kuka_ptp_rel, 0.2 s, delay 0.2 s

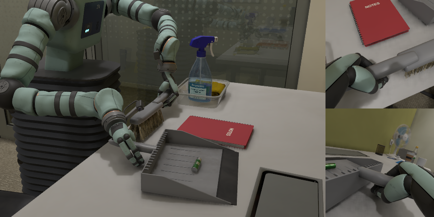R joints -1 46 5 106 2 -76 133, 470 -571 16, 60 -24 -76, 12 -92 38, 0, tips 12 39 101, 17 36 103, 4 37 103. L joints 94 2 -81 63 97 -67 109, 444 -237 37, -52 -39 -76, -84 9 54, 0, tips 12 -41 101, 18 -40 104, 3 -37 101. Torso joints 168. Camera 668 -1238 418, -19 91 -36, 98 21 0

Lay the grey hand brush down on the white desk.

L: PTP_REL {A1 0.24, A2 0.63, A3 -1.11, A4 2.38, A5 -2.98, A6 1.03, A7 2.47}
